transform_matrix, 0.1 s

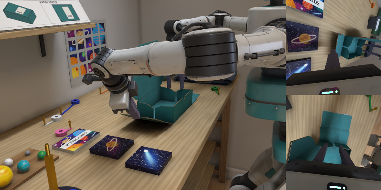R 448 -128 879, -4 1 -100, -100 3 4, 50. L 450 266 888, 4 -62 -78, 29 -74 60, 0. Base. Camera 65 983 1216, 42 -85 -31, -90 -43 -4
right matrix: -0.028 -0.999 -0.038 0.448 -1.000 0.028 0.007 -0.128 -0.005 0.038 -0.999 0.879; gripper: 0.050
left matrix: 0.957 0.287 0.040 0.450 0.249 -0.744 -0.619 0.266 -0.148 0.603 -0.784 0.888; gripper: 0.000
base: 0.000 0.000 0.000

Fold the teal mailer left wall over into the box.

right matrix: -0.027 -0.998 -0.054 0.448 -1.000 0.027 0.003 -0.128 -0.001 0.054 -0.999 0.872
left matrix: 0.969 0.246 0.037 0.451 0.212 -0.738 -0.641 0.249 -0.130 0.628 -0.767 0.867
